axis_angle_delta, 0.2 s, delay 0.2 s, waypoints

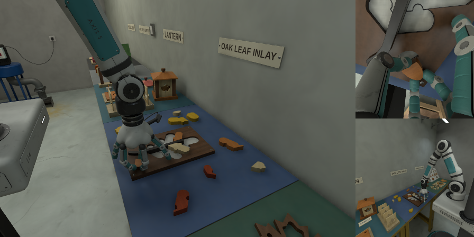R 403 11 30, 1 0 -100, -45 -90 -1, 27, tips 0 -22 146, 89 -29 145, 13 17 146, -13 17 146, -89 -29 146. Base. Camera 330 -461 439, 35 80 -48, 92 -40 -1

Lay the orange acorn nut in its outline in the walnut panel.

position: 0.0 0.0 -0.2; rotation: -0.13 0.92 0.38 0.7; gripper: 1.2; thumb: 0.0 0.1 -0.1; index: 0.0 0.0 0.0; middle: 0.0 -0.1 -0.1; ring: 0.1 0.0 0.0; little: 0.0 0.0 0.0
base: 0.0 0.1 0.0
